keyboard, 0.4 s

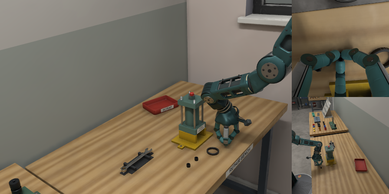R 280 714 1103, 0 100 0, -97 0 -23, 6, tips 0 -10 152, 9 5 152, -12 7 152. Base. Camera 729, -3 41 91, 100 7 0

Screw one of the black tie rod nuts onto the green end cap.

> r17 z10
